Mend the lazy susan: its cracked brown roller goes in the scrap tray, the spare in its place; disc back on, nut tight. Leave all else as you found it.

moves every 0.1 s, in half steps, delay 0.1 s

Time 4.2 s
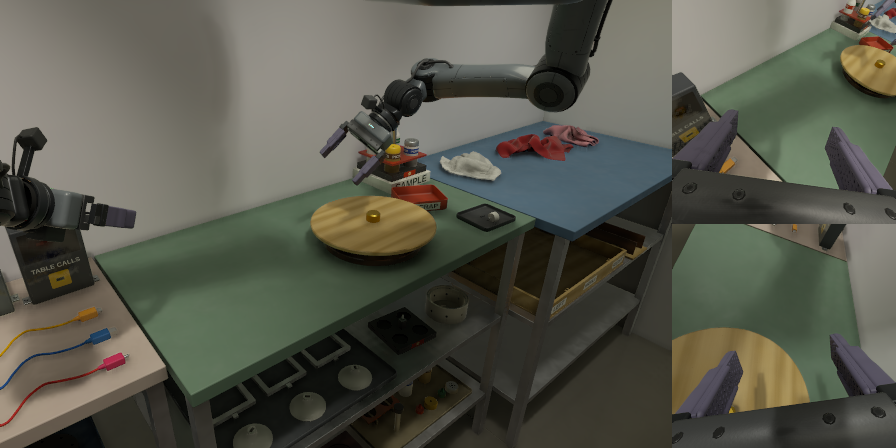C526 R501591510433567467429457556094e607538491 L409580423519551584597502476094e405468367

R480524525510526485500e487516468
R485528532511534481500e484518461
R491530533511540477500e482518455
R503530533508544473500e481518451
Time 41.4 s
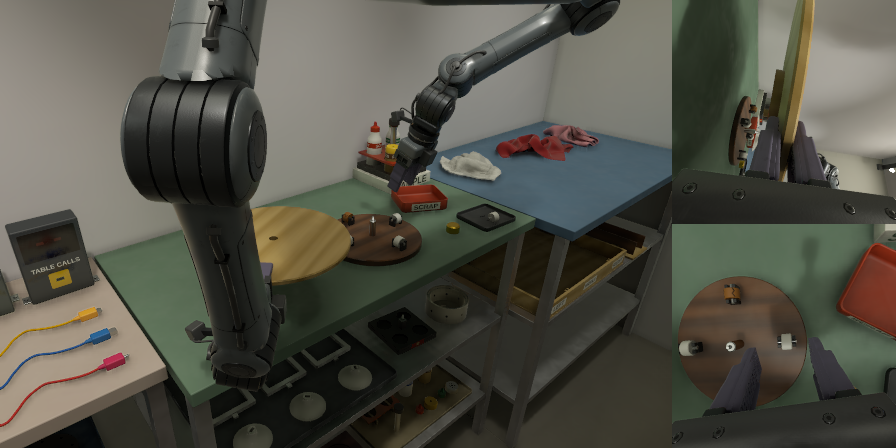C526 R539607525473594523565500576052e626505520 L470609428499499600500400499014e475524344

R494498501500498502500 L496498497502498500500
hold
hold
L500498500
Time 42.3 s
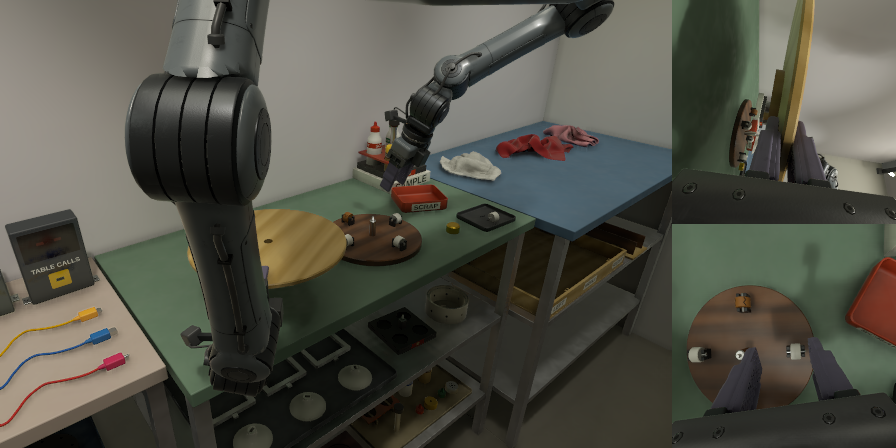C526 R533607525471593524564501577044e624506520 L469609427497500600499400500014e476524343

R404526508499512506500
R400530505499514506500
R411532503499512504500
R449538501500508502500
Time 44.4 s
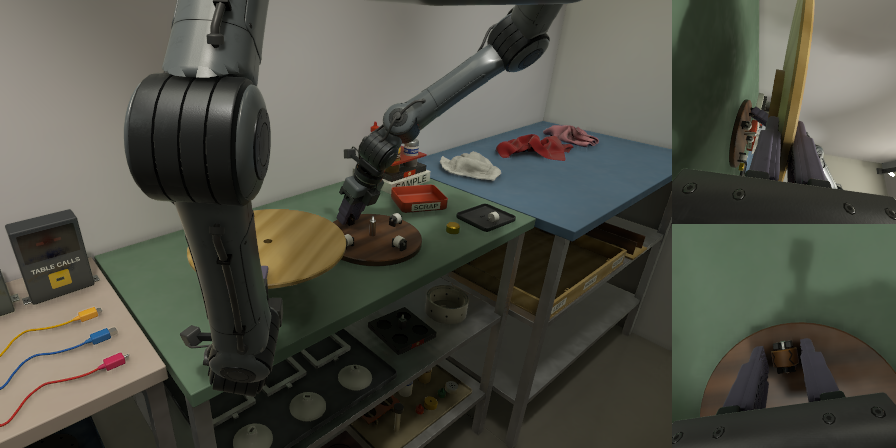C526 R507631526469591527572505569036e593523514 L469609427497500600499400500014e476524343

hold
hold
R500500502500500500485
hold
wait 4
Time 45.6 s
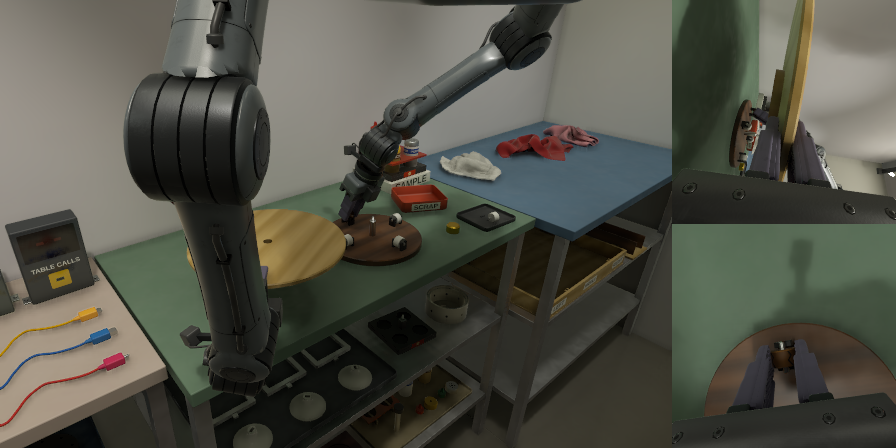C526 R508627526469591527572505569025e595521516 L469609427497500600499400500014e476524343

R545438535500512498500
R566470556500518498500
R579494564500520498500
R585502567502522498500
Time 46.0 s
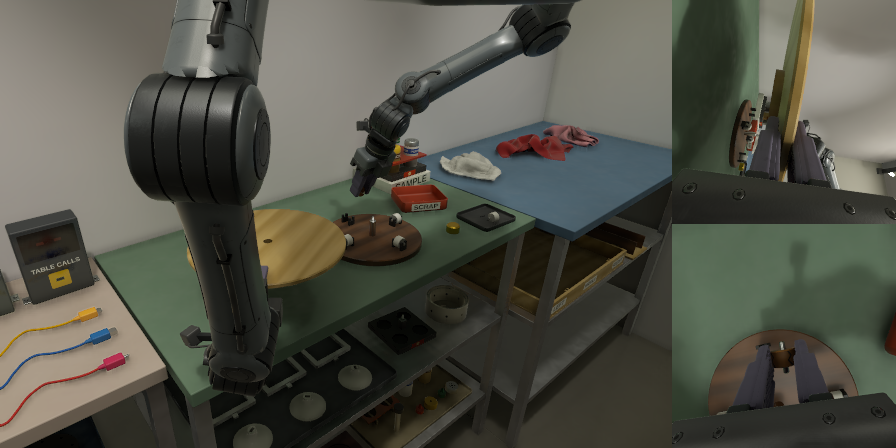C526 R517615534472591530578504562025e606515520 L469609427497500600499400500014e476524343

R585504567502522498500
R583506567500522498500
R583504567500522498500
R583504567502522498500
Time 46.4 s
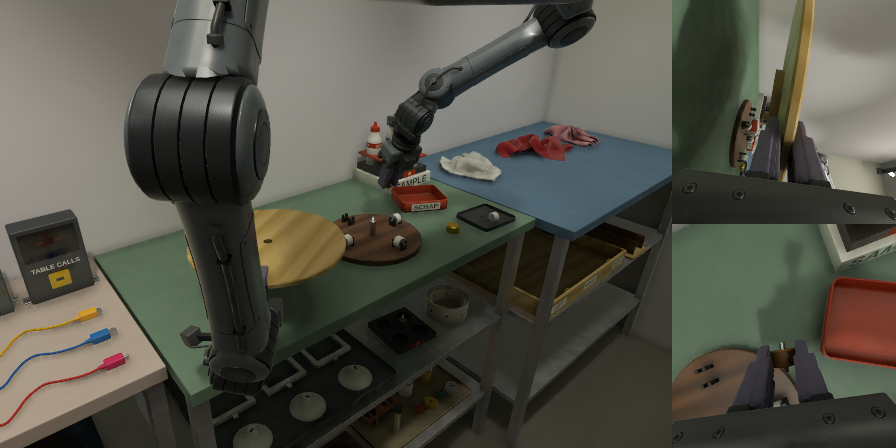C526 R536616549479591534587502548025e617511520 L469609427497500600499400500014e476524343

R583506567502522498500
R581508565502522498500
R563516550500518498500
R533530525500508498500
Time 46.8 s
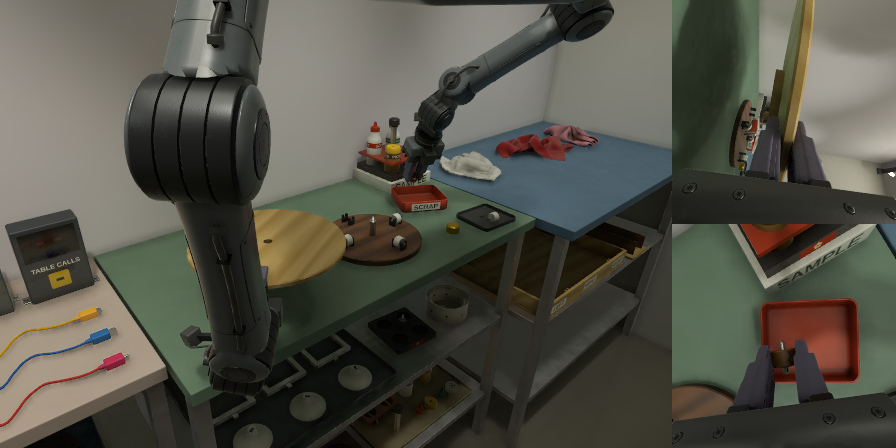C526 R554617564486591539595501533025e625508519 L469609427497500600499400500014e476524343

R505530507
R498518500
R502506500
hold
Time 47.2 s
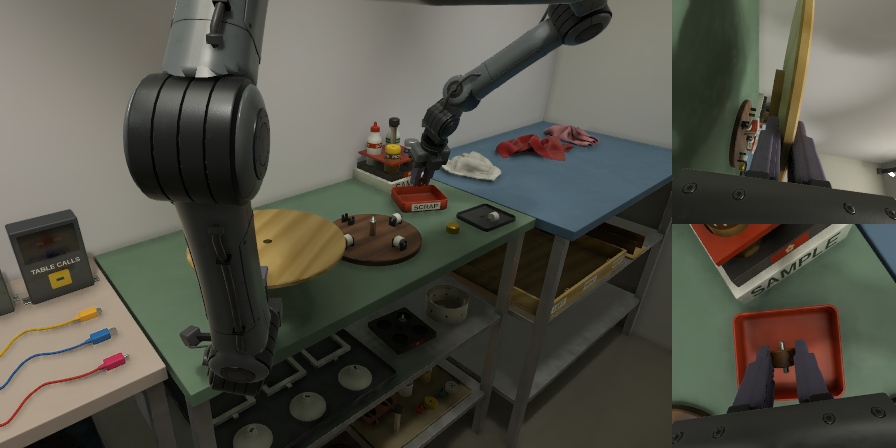C526 R559622567488591539596500529025e623510518 L469609427497500600499400500014e476524343

hold
R498500500
hold
R500510500
R500526500500502500500
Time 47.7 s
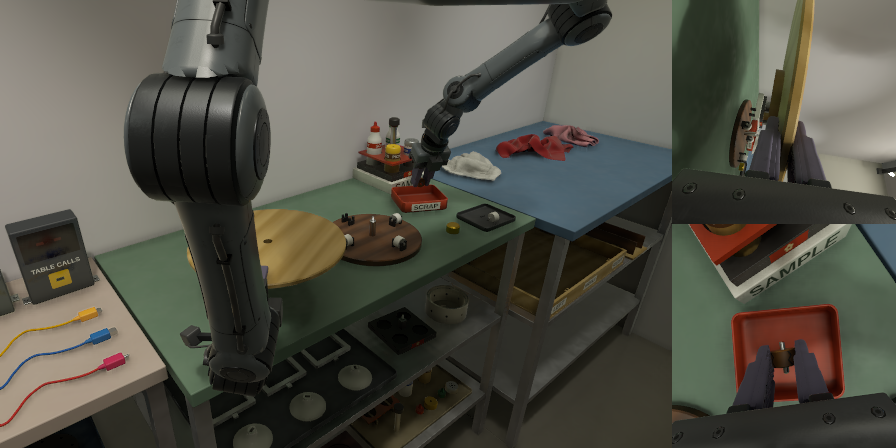C526 R559622567488591539596500529025e623510518 L469609427497500600499400500014e476524343

R498538500
R498540500
R498536500
R500530500
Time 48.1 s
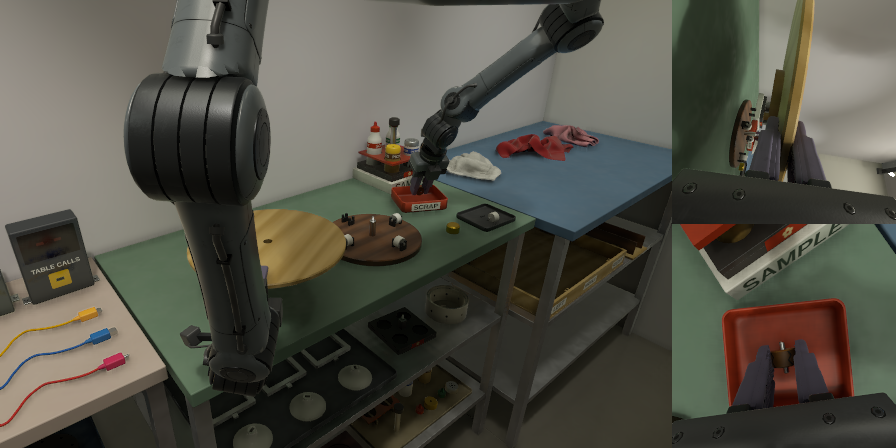C526 R559630567489591539596500529025e619514517 L469609427497500600499400500014e476524343

R500520500
R500508500
hold
hold
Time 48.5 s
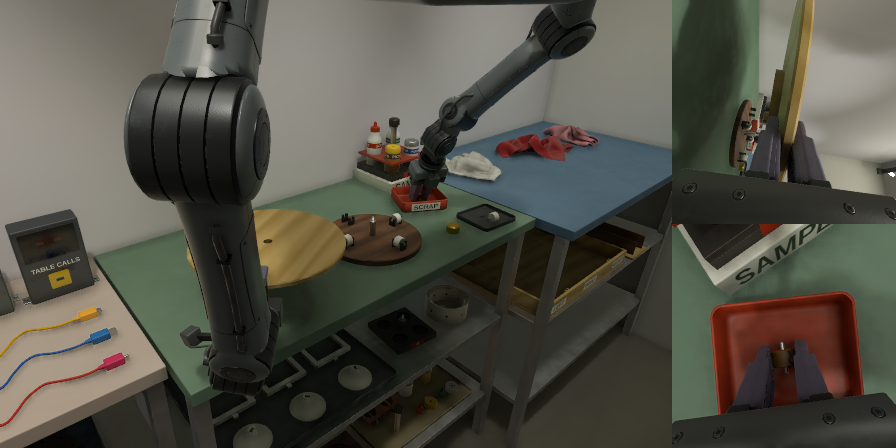C526 R559634567489591539596500528025e616516516 L469609427497500600499400500014e476524343

hold
R500500500500500500511
hold
hold
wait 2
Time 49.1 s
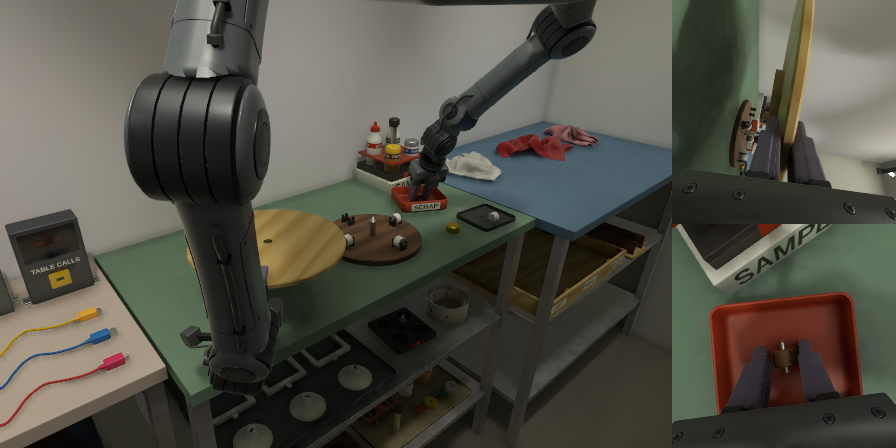C526 R559634567489591539596500529036e616516516 L469609427497500600499400500014e476524343

hold
R498488500
R500464500
R509440497498506500500
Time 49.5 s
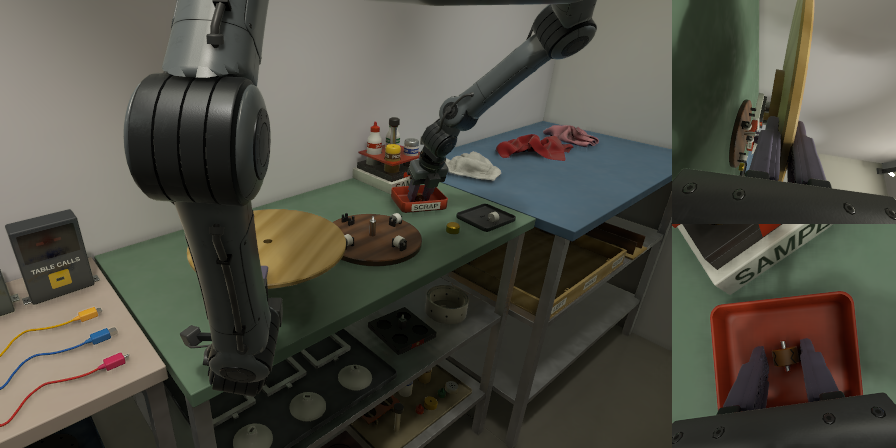C526 R558633567488591539596500529036e616516516 L469609427497500600499400500014e476524343

R522424489492518501500e549458511
R540438476486532500500e546466505
R558472464482548499500e535486493
R567498455480558499500
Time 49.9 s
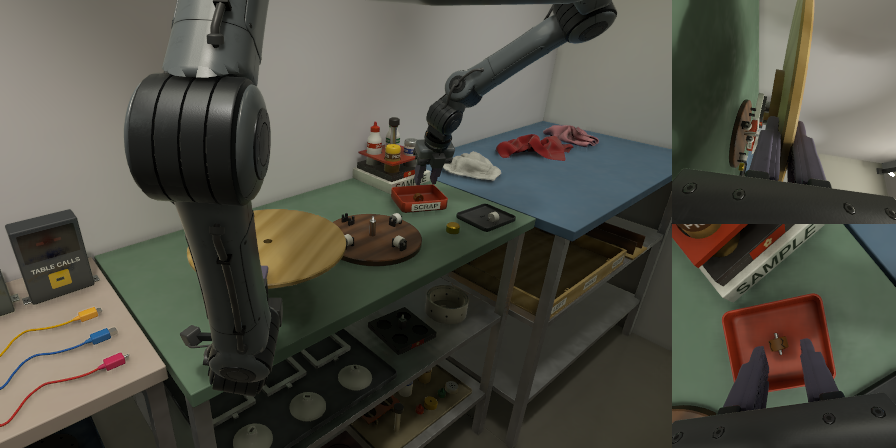C526 R564619565493593536599501515036e626508518 L469609427497499600499400499014e476524343

R572506454478560499500
R572508454478558499500
R570508452478558499500
R568508452478560499500
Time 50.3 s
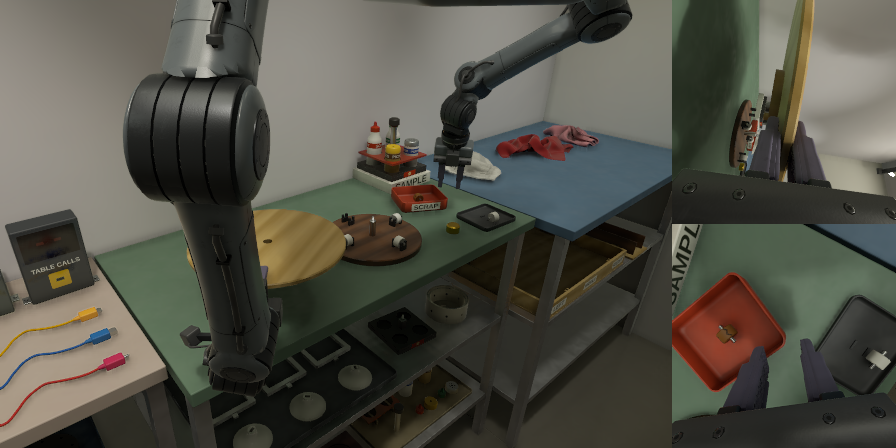C526 R579619554506598520596500471036e632509514 L469609427497500600499400500014e476524343

R568508454478560499500
R566506453478558499500
R564506453478558499500
R554506462480550499500
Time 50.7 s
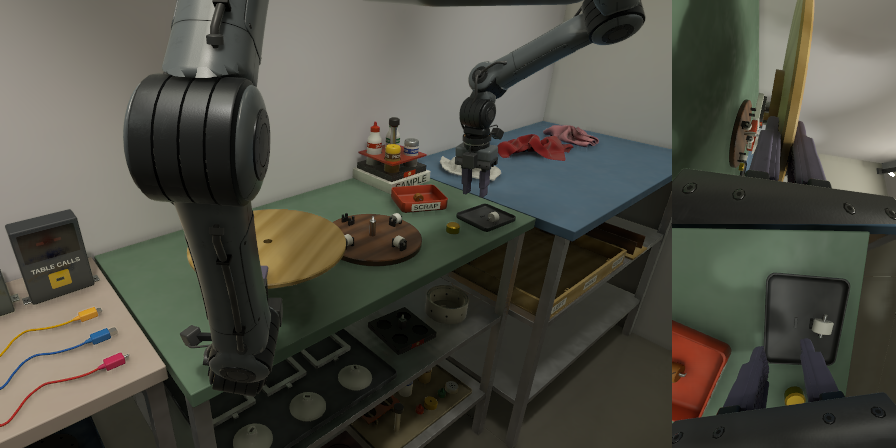C526 R594621544511599499573491432036e637509511 L469609427497500600499400500014e476524343

R539502471486536500500
R523500483492522501500
R511502492
R502502498498502500500
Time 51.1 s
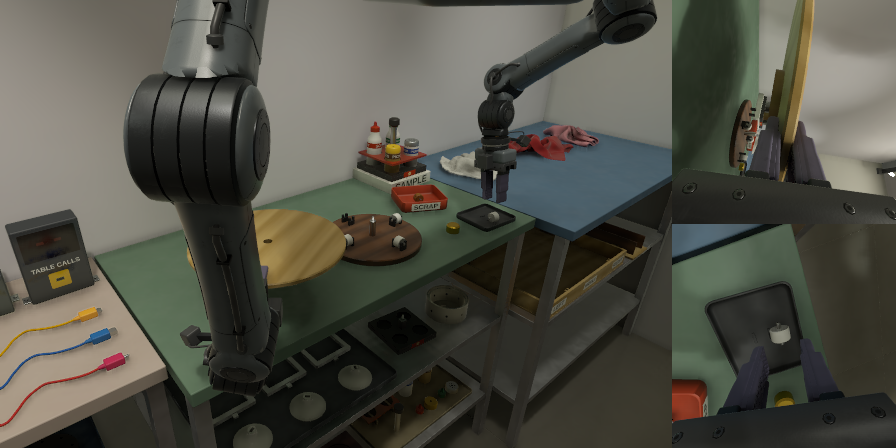C526 R603622537509598485550482415036e640508508 L469609427497500600499400500014e476524343

hold
hold
hold
R502516502505498495500
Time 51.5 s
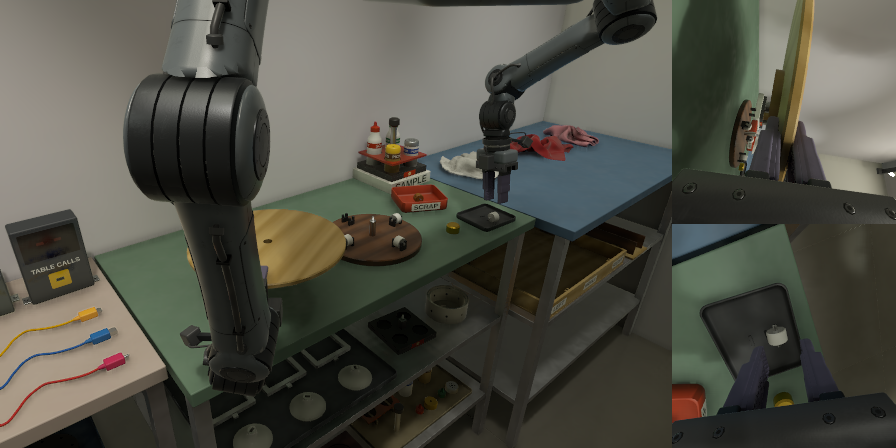C526 R604622537509598484550482415036e640508508 L469609427497500600499400500014e476524343

R504534503507498491500
R502542500505498491500
R502542502503498494500
R502534502502498498500
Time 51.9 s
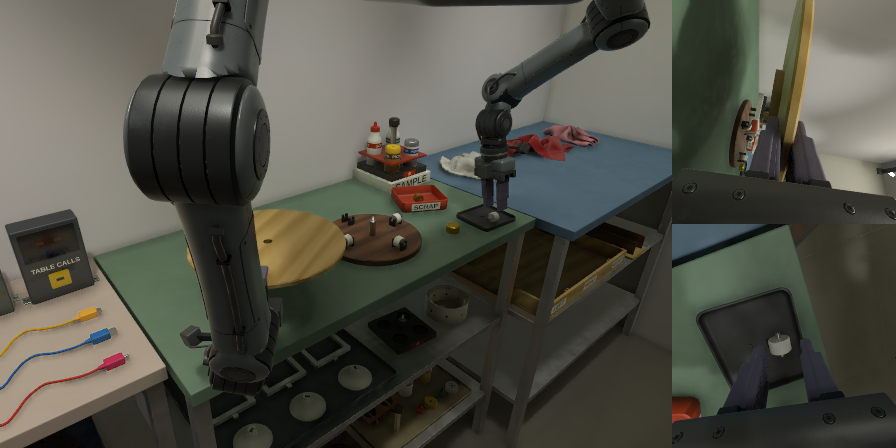C526 R604628537514598487550482415036e637512508 L469609427497500600499400500014e476524343

R502526500
R500516500
hold
hold
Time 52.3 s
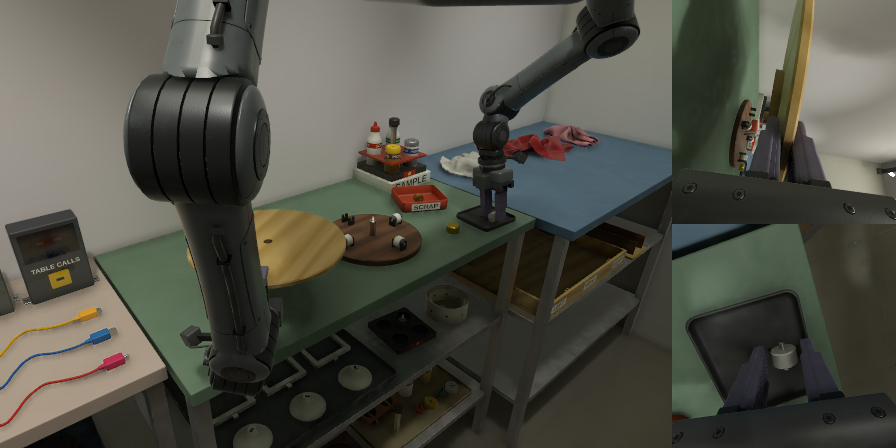C526 R605634537515598488550482415036e633515508 L469609427497500600499400500014e476524343

hold
R500500500500500500485
hold
hold
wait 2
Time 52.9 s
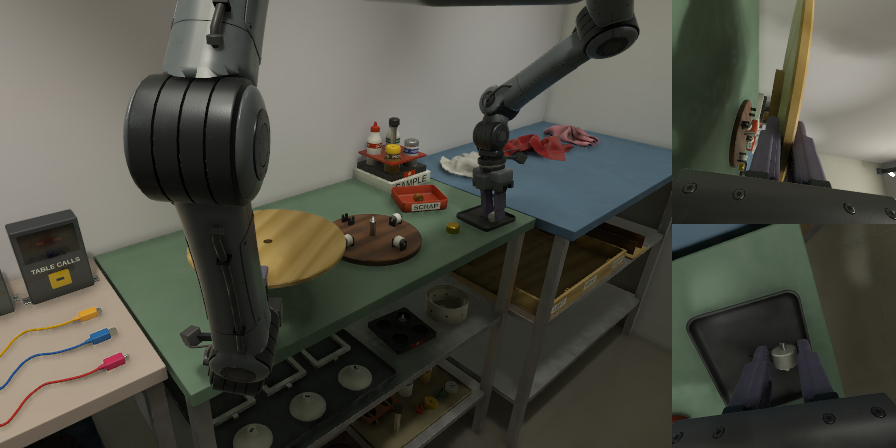C526 R605634537515598488550482415026e633515508 L469609427497500600499400500014e476524343

hold
R500496500
R498476500
R494454499500498500500
R472440498500486502500
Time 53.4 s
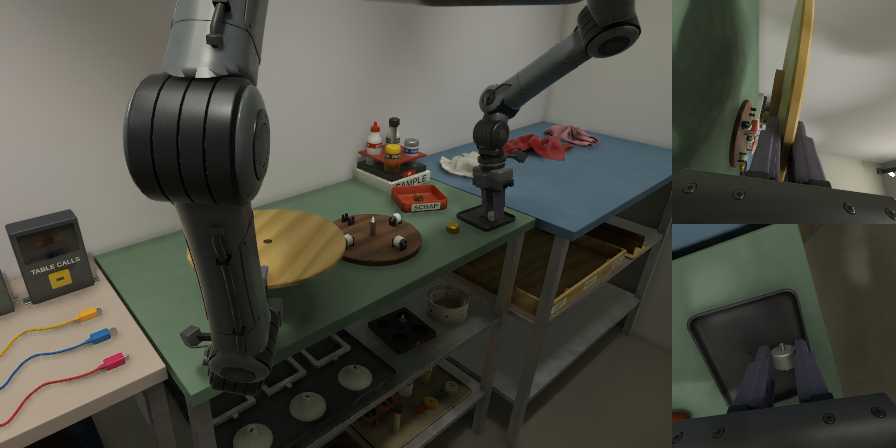C526 R604632537515598488550482415025e635514508 L469609427497500600499400500014e476524343

R444440496499470504500
R418462492501456506500
R402484489501448506500
R397494489501446506500
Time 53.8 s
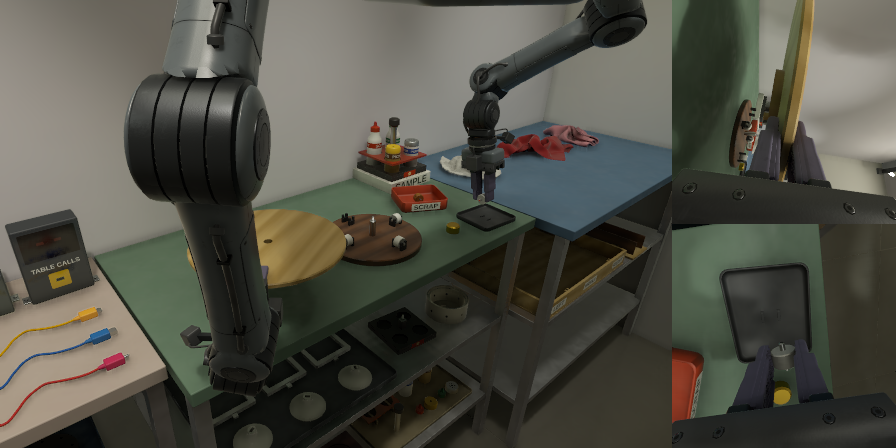C526 R593620536514599492568485428025e636510510 L469609427497500600499400499014e476524343

R396494491501446508500
R399494489501446508500
R398494491501446508500e442508522
R396494491501446508500
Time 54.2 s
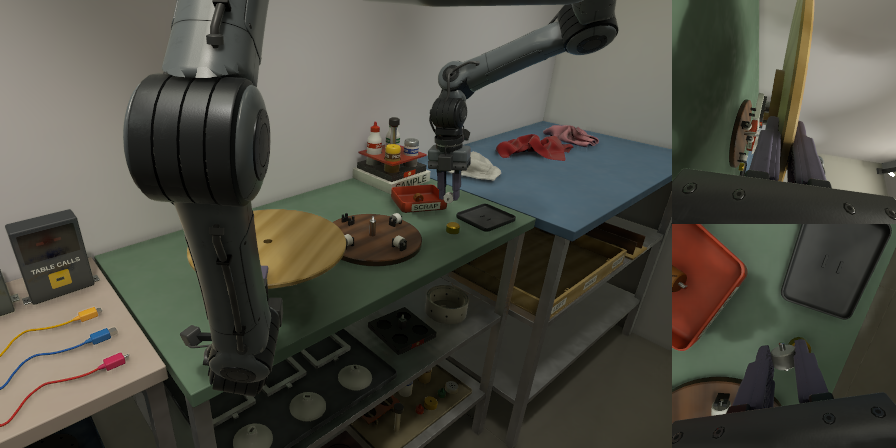C526 R570619534511599498592489462025e624515514 L469609427497500600499400500014e476524343

R396492491501446508500
R397494487501446508500
R397494489501446508500
R397494489501446508500
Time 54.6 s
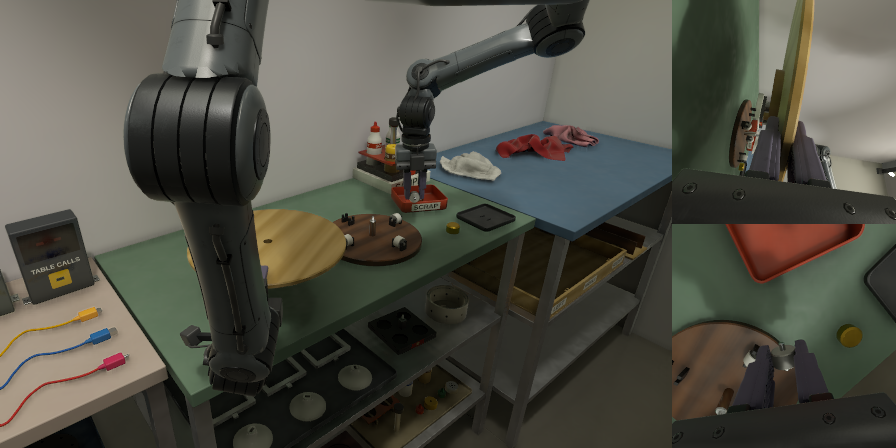C526 R547618531504600502600496503025e610516518 L469609427497500600499400500014e476524343

R397492489501446508500
R397492487501446508500
R399496487501448508500
R408510490501452508500
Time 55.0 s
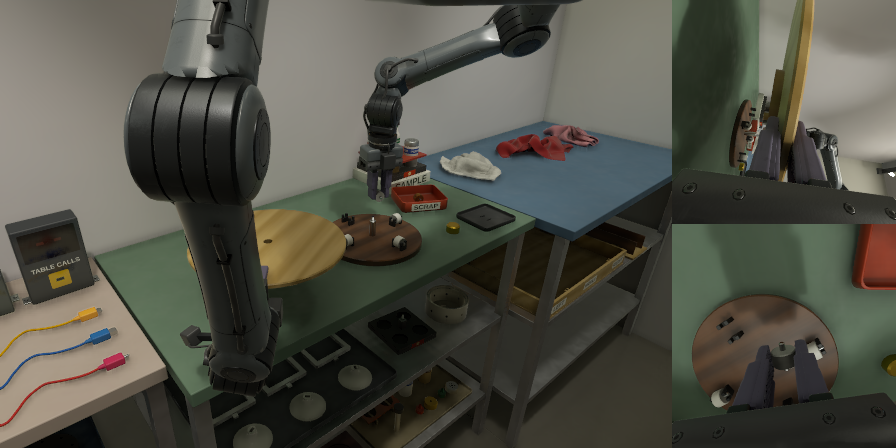C526 R524616528497600503590501544025e593516520 L469609427497500600499400500014e476524343

R424522493501460506500
R456532493501476504500
R486534498
R502524500
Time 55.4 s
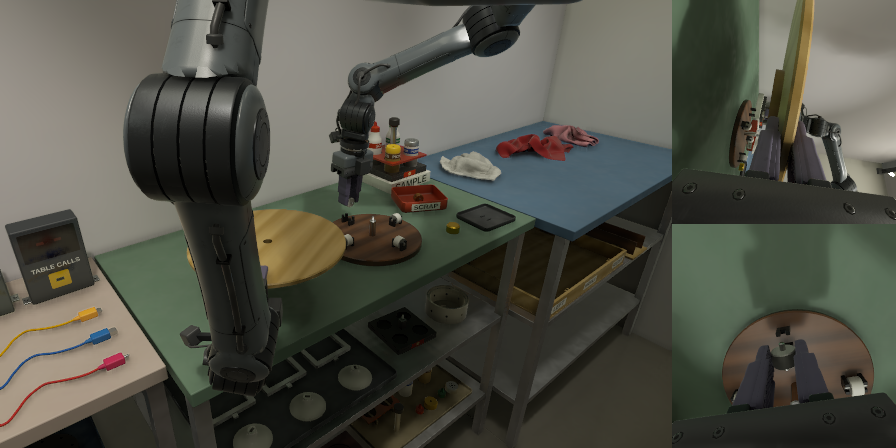C526 R507620527492600502573504569025e579517518 L469609427497500600499400500014e476524343

R502510500
hold
hold
hold
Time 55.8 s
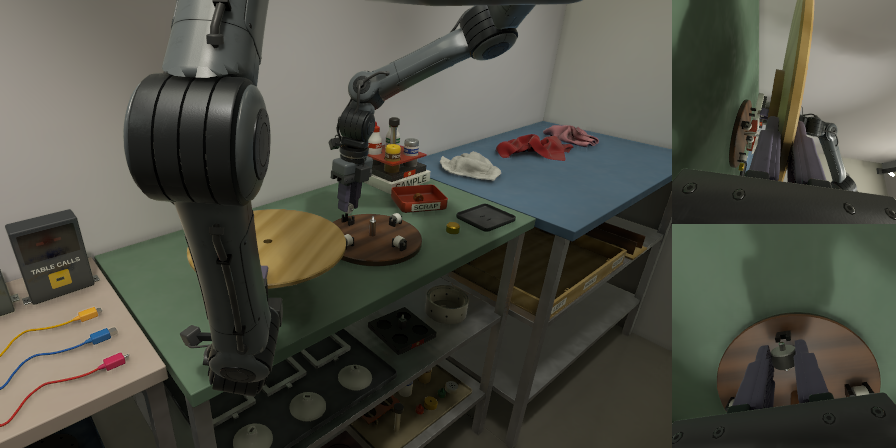C526 R508624527492600502573504569025e578518517 L469609427497500600499400500014e476524343

R500502498
R500506498
R500508498
R500510498
R500510500
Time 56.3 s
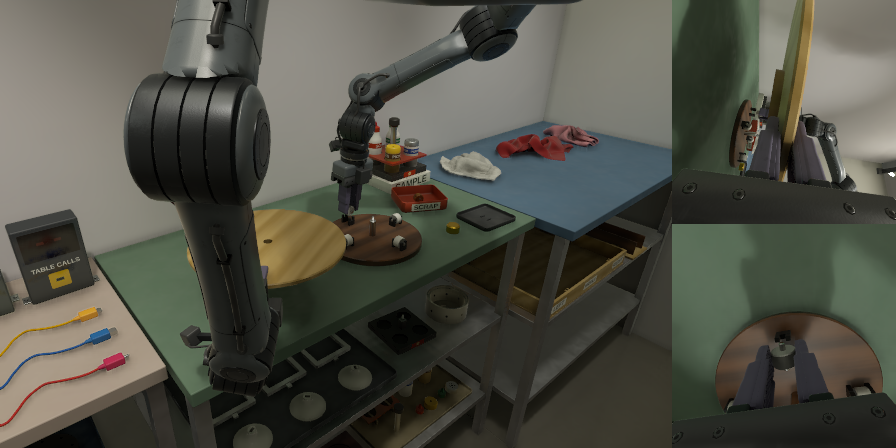C526 R508625526492600502573504569025e578518517 L469609427497500600499400500014e476524343

R500510500
R500510500
R500510500
R500510500
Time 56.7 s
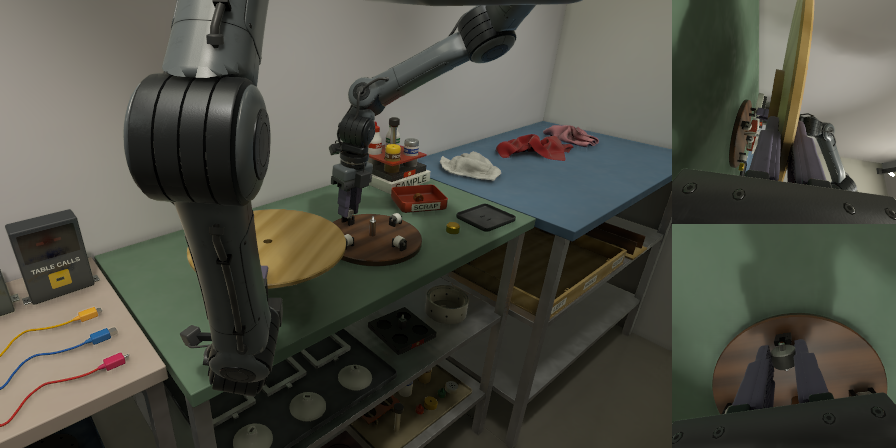C526 R508627526492600502573504569025e577519516 L469609427497500600499400500014e476524343

R500510500498500500500
R500512500
R500510498
R500508500
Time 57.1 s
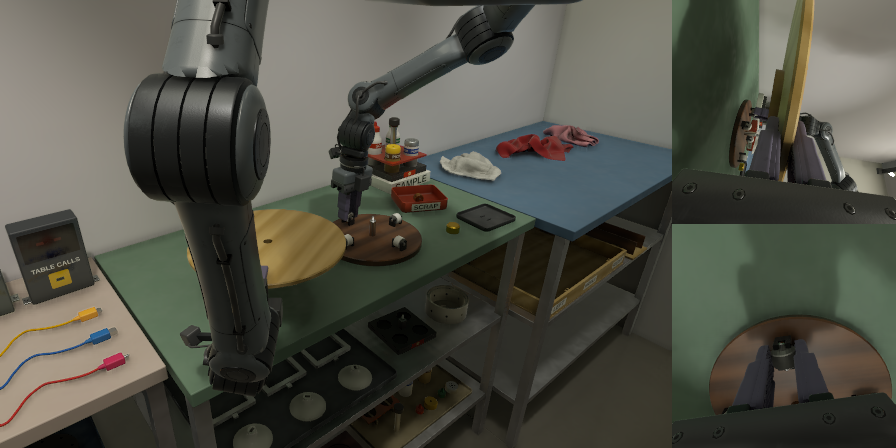C526 R508630526492600501573505569025e575520515 L469609427497500600499400500014e476524343

R500504500
hold
hold
R500500500
hold
hold
hold
R500500500500500500511
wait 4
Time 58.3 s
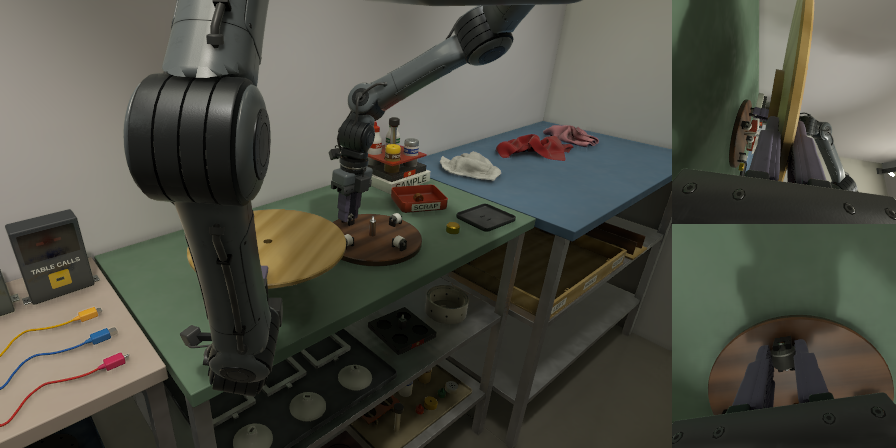C526 R508630526492600501573505569031e575520514 L469609427497500600499400500014e476524343

hold
R500490500 L503498507
R500468500 L513498520504504501500
R510446501500502498500 L527498538504510501500
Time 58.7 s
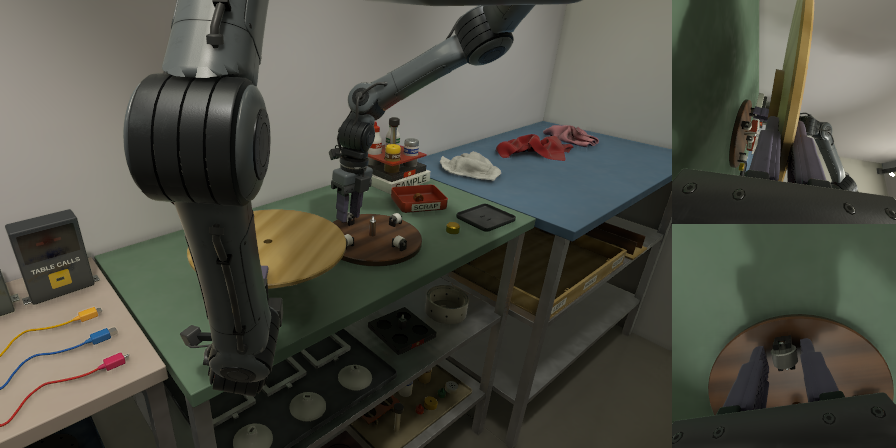C526 R508630526492600501573505569036e576520515 L469609427497500600499400500014e476524343

R536434501500508498500 L538500556504514501500
R565442500500514498500 L546500570504518501500
R593472498498518498500 L557502581502520500500
R606498496496522497500 L558502586502520500500
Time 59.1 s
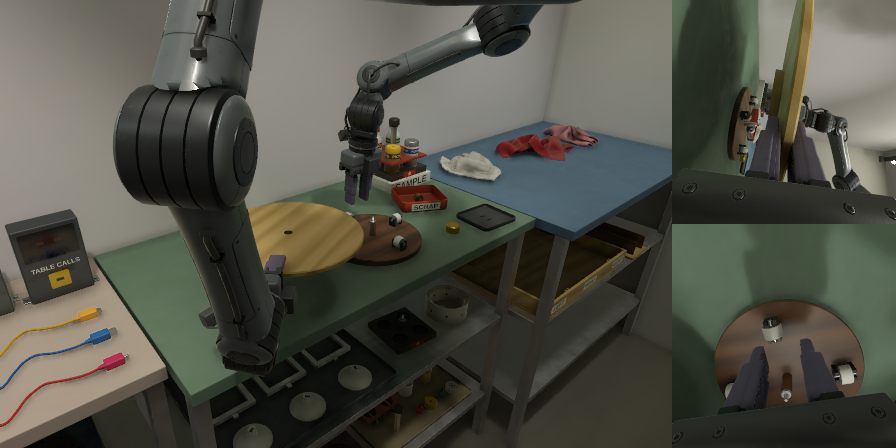C526 R516617526493600503576504564036e588516520 L477609439508499600500400499014e472527348

R610506494497524495500 L560500588504522501500
R610504496499524496500 L560500588504522501500
R607504498499524496500 L558500588504520499500
R610506496497524495500 L560502586504522499500
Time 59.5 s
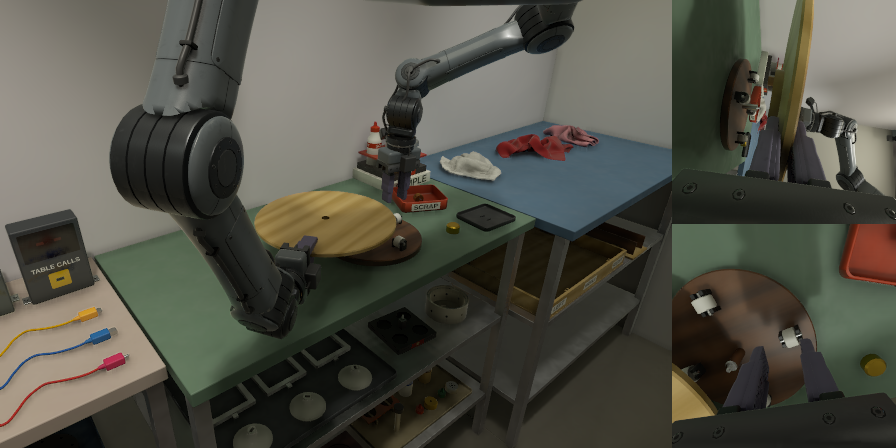C526 R539617525496600502587503550036e609514520 L491610458524499597500400499014e466534359

R608504496498522498500 L558502586502522498500
R606506498498522498500 L553500581502520500500
R604514497499522496500 L548500570504516499500
R585524499499518496500 L538502554504512499500
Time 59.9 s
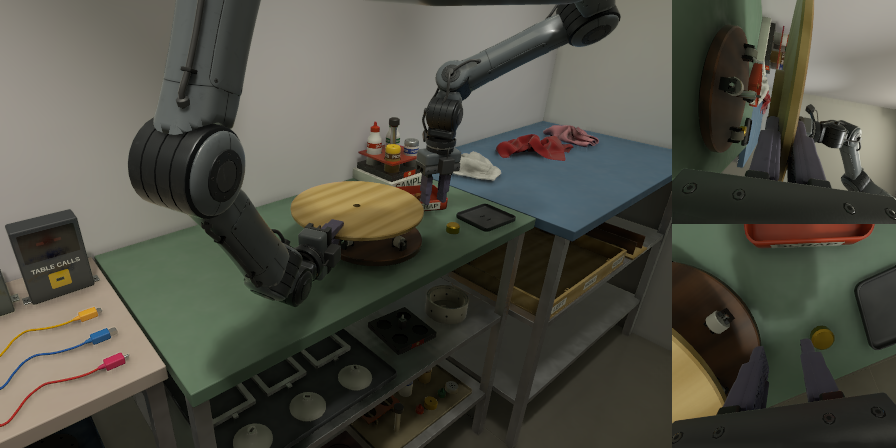C526 R564618524499600501594501533036e629510516 L504611477540499592500400498014e463540374

R545534499 L525504536502508498500
R510534498500502500500 L511504520502506500500
R496522497 L503502509
R498508500 L500500502502500498500
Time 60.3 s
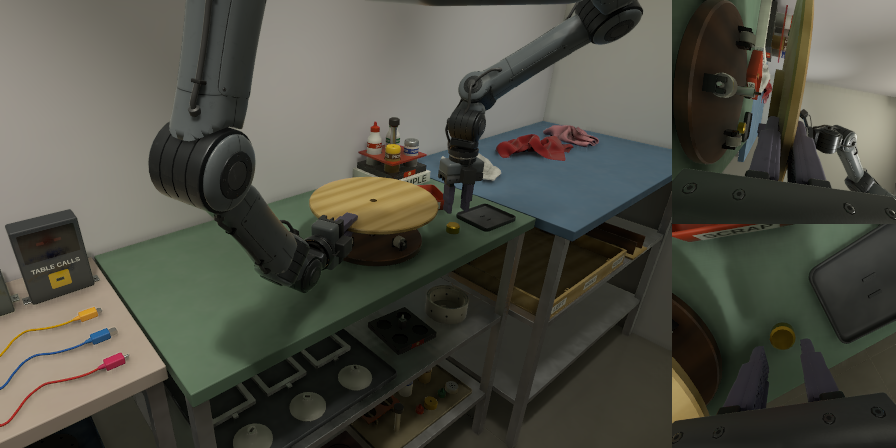C526 R575624524500600500597500525036e634509512 L510612486547498588500400498014e463543383

R500502502
L500498500
hold
hold
hold
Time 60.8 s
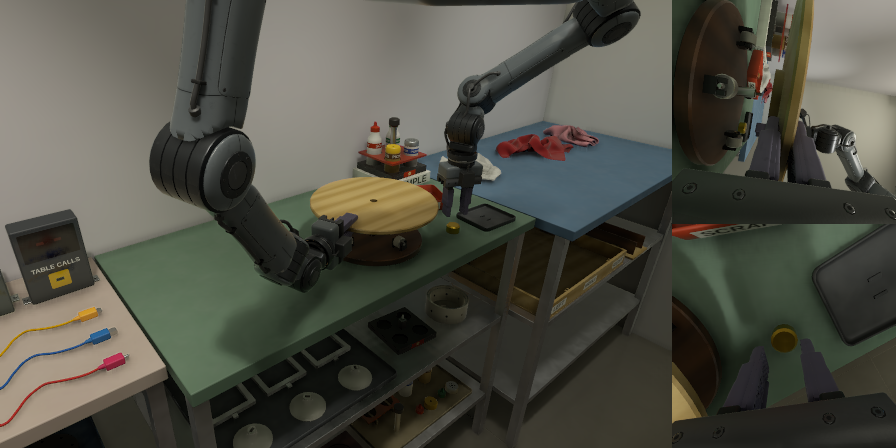C526 R575625524500600501597499525036e634510512 L510612486547498588500400498014e464543384

R500514500500500500514 L500512500
R500530500 L500524500500500498500
R502538498500500502500 L500528500
R500538500 L500528500
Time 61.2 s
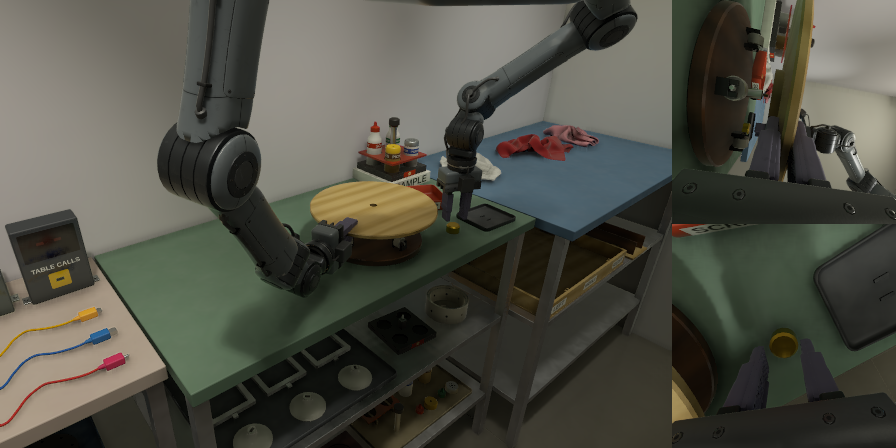C526 R575630524500600501597500525043e632511512 L510616486547498588499400498014e465544386

R502534500 L500528500
R498524500500500500500 L502528502500500500500
R500512500 L500528500498500502500
L500522500498500502500
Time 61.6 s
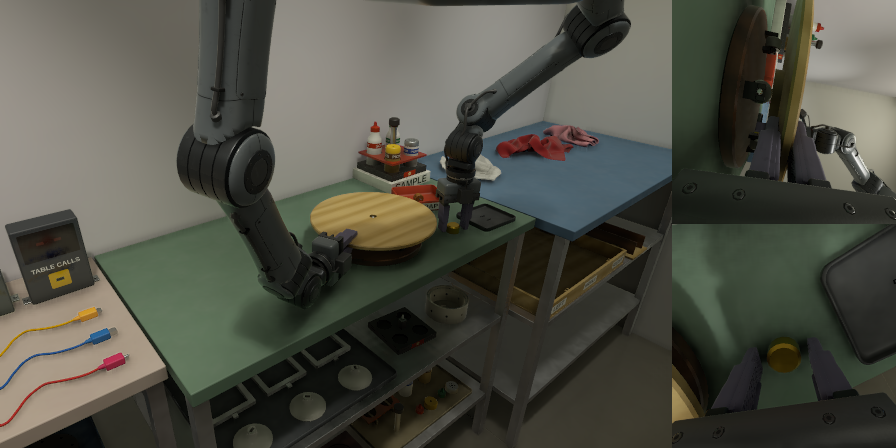C526 R575636524500600500597500525050e629515511 L510623486547500588500400500014e468546392

L500512500
L500506502498500502500
L500502500
hold
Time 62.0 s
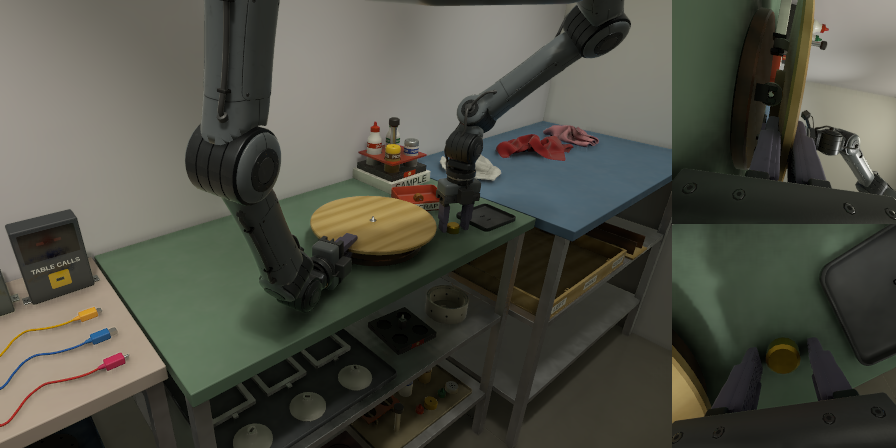C526 R575636524500600500597500525050e629515511 L510625486547500588500400500014e470546395

hold
R500500500500500500460 L498502500498500502520
R498500500500500500460
R498500500500500500460
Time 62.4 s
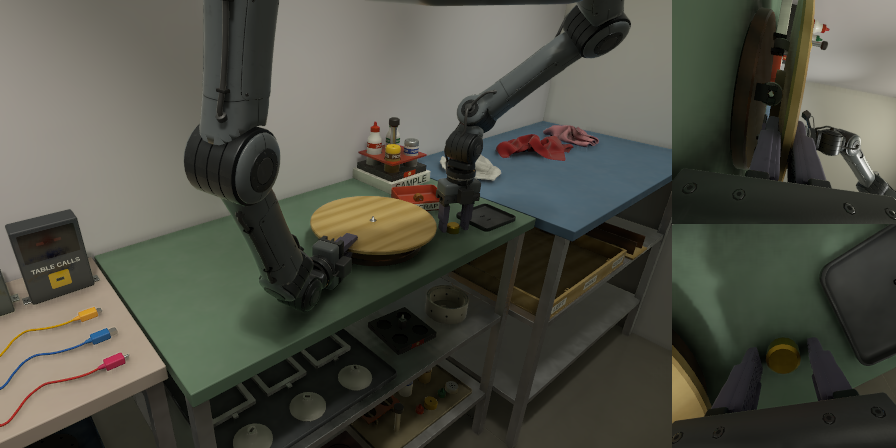C526 R575636524500600500597500525050e629515511 L510625486547501588500400501014e470546395

R500500500500500500460
R500500500500500500466
hold
R500494500 L499500496
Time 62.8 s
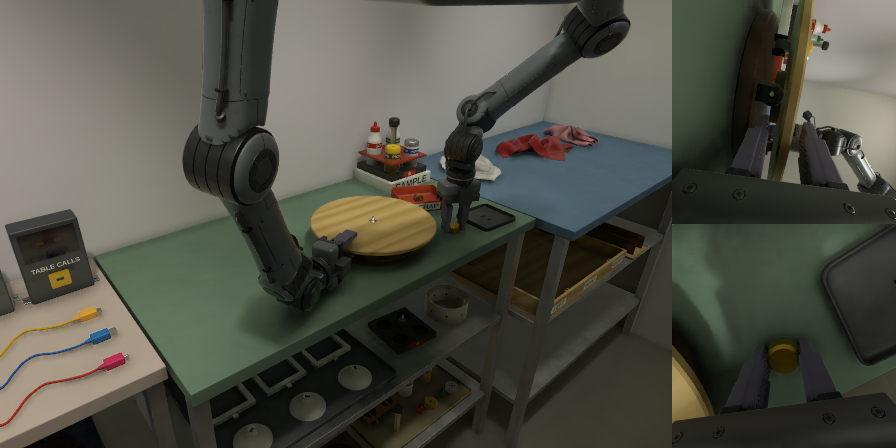C526 R575636524500600500597500525033e629515511 L510625486547502588501400501034e469546394

R500470500 L491500480
R500442502 L480498461
R498416502 L470490443
R488406496498492500500 L463480434
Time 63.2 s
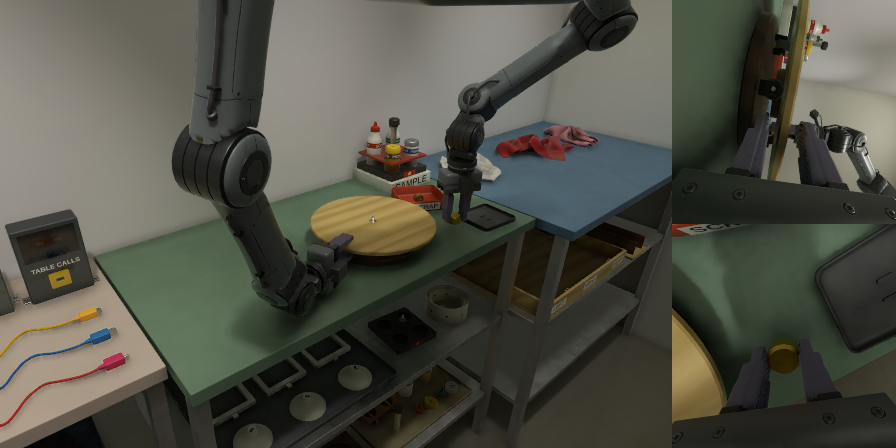C526 R575627524500600501597500525033e632512511 L507625480547502588501400502034e467545391

R461426490498468500500 L467460436
R434454482500448500500 L473444449
R416476477500438500500e437510531 L479452465
R414486479500434498500 L487468478
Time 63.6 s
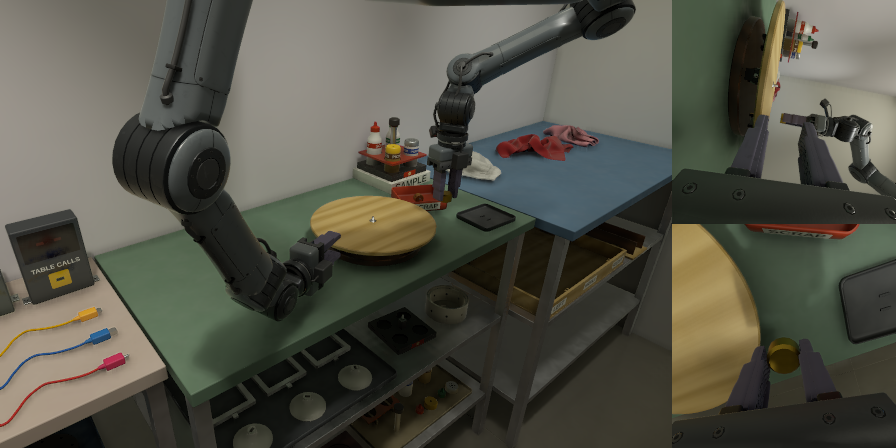C526 R565613521499600500586500551033e632507515 L500615467547502588501400502034e458539374

R418490482500432500500 L497484491
R418492478498434500500 L498494498
R418490478500434500500
R414490479500434500500
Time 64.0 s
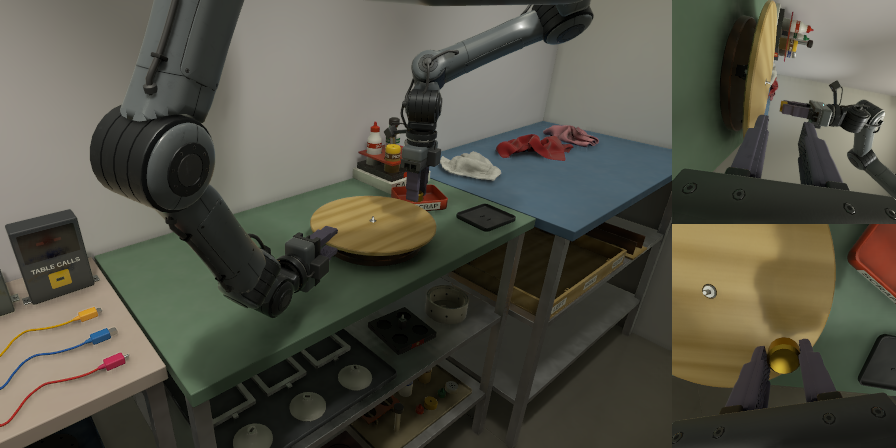C526 R546611517500600500549500587033e616510521 L499612465547502588501400502034e456536369

R418492478500436500500
R422490478500440500500
R440492485500452500500
R461494492500468500500
